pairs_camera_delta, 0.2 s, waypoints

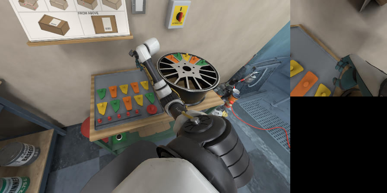R -37 -210 707, -5 61 79, -42 -73 54, 26, tips 15 26 124, 24 67 125, 7 67 125, -10 40 66, -22 39 59. Base. Head -40 49. Camera 1371, 5 -60 -80

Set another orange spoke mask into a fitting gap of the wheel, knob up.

position x=+0 y=-1 z=+1 rotation rx=-0.1 ry=+0.0 rz=+0.0 grip=-1 thumb thumb_x=+0 thumb_y=-1 thumb_z=+0 index index_x=+0 index_y=+1 index_z=+0 middle middle_x=+0 middle_y=+0 middle_z=+0 ring ring_x=+0 ring_y=+0 ring_z=+0 little little_x=+1 little_y=+0 little_z=-1 | base forward=-13 left=+16 turn_left=-0.1 | head pan=+0.1 tilt=+0.0
